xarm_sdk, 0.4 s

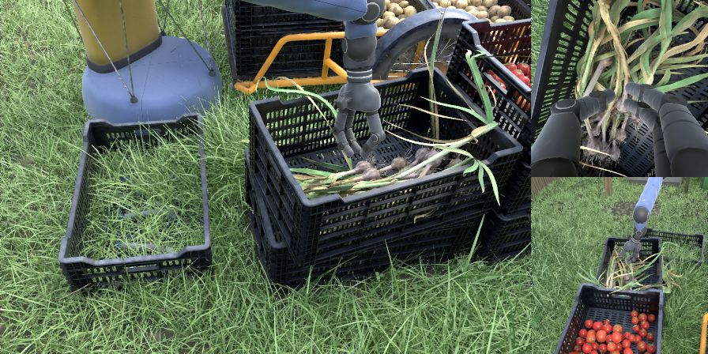R 1002 -176 432, 29 -22 -93, -94 13 -32, 14, tips 0 -18 175, 15 18 177, -15 18 177. Camera 1357 -1058 1251, -42 57 -71, 79 61 2
arm.set_servo_cartesian([1002.3, -175.5, 432.3, -160.9, -9.8, -101.4])
arm.set_gripper_position(79)
arm.move_thumb(0.0, -18.5, 175.3)
arm.move_index(15.2, 18.4, 176.9)
arm.move_middle(-15.2, 18.0, 177.1)

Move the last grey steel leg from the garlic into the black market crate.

arm.set_servo_cartesian([1005.8, -173.9, 388.3, -159.4, -14.1, -100.7])
arm.set_gripper_position(107)
arm.move_thumb(0.0, -21.9, 176.3)
arm.move_index(15.2, 19.7, 177.9)
arm.move_middle(-15.2, 20.2, 178.2)
